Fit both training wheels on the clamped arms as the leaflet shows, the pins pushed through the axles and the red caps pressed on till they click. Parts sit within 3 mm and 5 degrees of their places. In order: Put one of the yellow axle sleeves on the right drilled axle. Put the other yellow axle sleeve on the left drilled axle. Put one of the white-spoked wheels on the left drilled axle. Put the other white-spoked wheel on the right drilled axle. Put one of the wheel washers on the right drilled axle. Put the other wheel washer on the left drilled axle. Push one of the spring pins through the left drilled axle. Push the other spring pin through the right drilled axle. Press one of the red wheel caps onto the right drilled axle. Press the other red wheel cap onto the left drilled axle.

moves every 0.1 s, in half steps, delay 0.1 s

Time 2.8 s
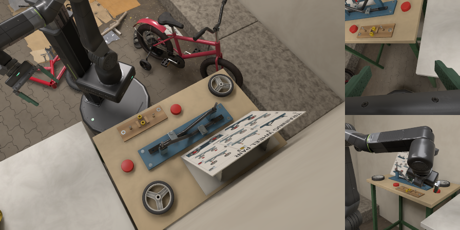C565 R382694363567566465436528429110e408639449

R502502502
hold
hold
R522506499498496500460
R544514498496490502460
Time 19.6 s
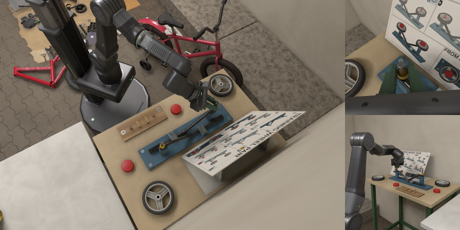C565 R553711357579560488485500401018e445647429

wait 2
R498500502
hold
R498500502500500502514
hold
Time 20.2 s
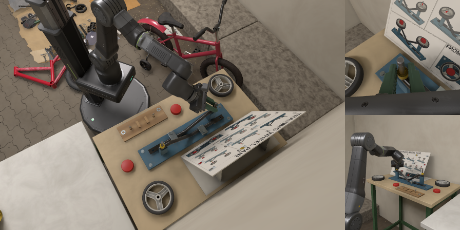C565 R553712357579560488485500401018e445647429

hold
hold
hold
hold
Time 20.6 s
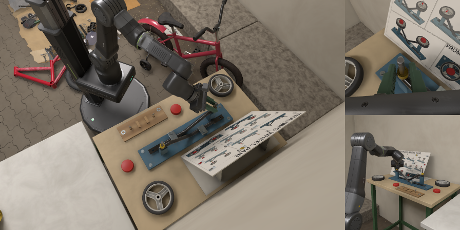C565 R553712357579561488485500401032e445647428

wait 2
R488488503
R476478505
R470472508500498498500
R471472514500496498500
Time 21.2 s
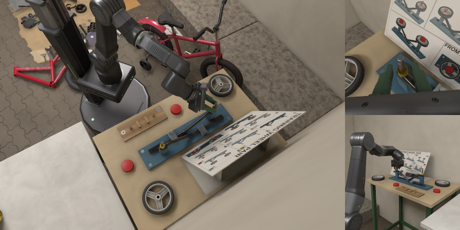C565 R550710358579561488485500401032e442646430

R474476536500486500500
R479480557500476500500
R482484573500470500500
R487488581500466498500
